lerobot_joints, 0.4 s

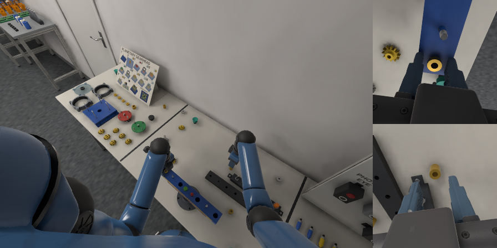R joints -15 23 69 0 -92 -53, 557 -88 82, 0 0 -100, 93 -38 0, 41. L joints 3 -7 112 0 -106 -115, 387 228 112, -1 -1 -100, -93 38 1, 33. Torso joints 838. Base. Camera 102 24 908, 59 20 -78, 32 -95 0
{"right_j1.pos": -14.9, "right_j2.pos": 22.9, "right_j3.pos": 68.8, "right_j4.pos": 0.2, "right_j5.pos": -91.7, "right_j6.pos": -52.8, "right_grip.pos": 43, "left_j1.pos": 2.6, "left_j2.pos": -6.9, "left_j3.pos": 112.1, "left_j4.pos": 0.3, "left_j5.pos": -105.7, "left_j6.pos": -114.6, "left_grip.pos": 35, "t1.pos": 838.4, "forward.pos": 0.0, "left.pos": 0.0, "turn_left.pos": 0.0}

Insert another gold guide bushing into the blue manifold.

{"right_j1.pos": -14.9, "right_j2.pos": 24.5, "right_j3.pos": 58.2, "right_j4.pos": 0.2, "right_j5.pos": -82.8, "right_j6.pos": -52.8, "right_grip.pos": 9, "left_j1.pos": 10.5, "left_j2.pos": -2.6, "left_j3.pos": 112.7, "left_j4.pos": 0.4, "left_j5.pos": -110.6, "left_j6.pos": -112.9, "left_grip.pos": 43, "t1.pos": 838.4, "forward.pos": 0.1, "left.pos": -0.1, "turn_left.pos": 0.0}
